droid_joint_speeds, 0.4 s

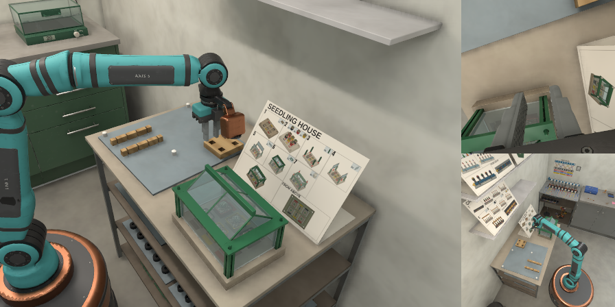R joints 33 6 87 0 86 68, 621 -360 211, 0 0 -100, 98 -19 0, 28. Base. Camera -60 -1062 865, 60 54 -60, 69 -72 4

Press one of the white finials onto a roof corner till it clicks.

[-0.34, 0.04, 0.04, 0.00, -0.08, 0.34, 0.75, 0.000, 0.000, 0.000]
